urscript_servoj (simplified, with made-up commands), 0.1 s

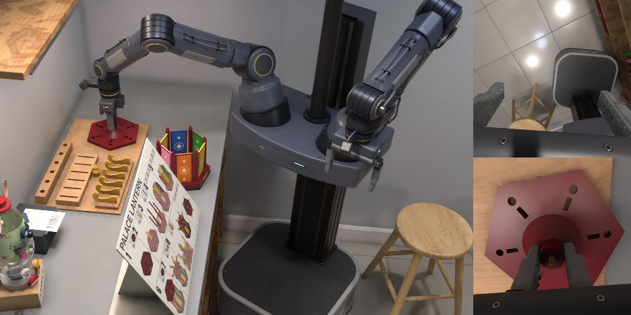R joints 22 55 -63 88 53 49 -35, 301 -600 53, 0 0 -100, -86 -51 0, 27. L joints 2 -1 0 114 -22 67 7, 344 283 310, 0 0 -100, 0 -100 0, 110. Torso joints 586. Base. Camera 1508 696 1292, -66 -43 -62, -58 82 5
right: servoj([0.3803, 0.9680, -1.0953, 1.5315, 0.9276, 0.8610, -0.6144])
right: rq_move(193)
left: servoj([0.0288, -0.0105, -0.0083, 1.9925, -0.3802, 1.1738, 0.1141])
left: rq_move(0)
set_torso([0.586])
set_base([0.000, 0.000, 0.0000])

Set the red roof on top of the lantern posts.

right: servoj([0.3372, 0.9339, -1.1452, 1.5493, 0.9102, 0.8943, -0.6067])
right: rq_move(255)
left: servoj([0.0289, -0.0113, -0.0084, 1.9929, -0.3801, 1.1740, 0.1136])
